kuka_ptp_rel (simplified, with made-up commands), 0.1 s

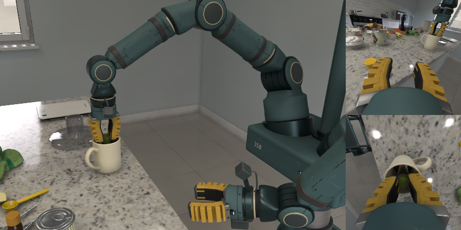R joints -13 51 -25 72 -1 59 83, 667 -212 103, 0 0 -100, 100 7 0, 17. L joints 33 46 16 128 121 55 -16, 555 134 75, 76 -63 -14, -64 -77 0, 46. Torso joints 151. Camera 851 638 500, -40 -84 -36, -91 42 1

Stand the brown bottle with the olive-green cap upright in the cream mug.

R: GRIP(31.8)
L: GRIP(44.8)
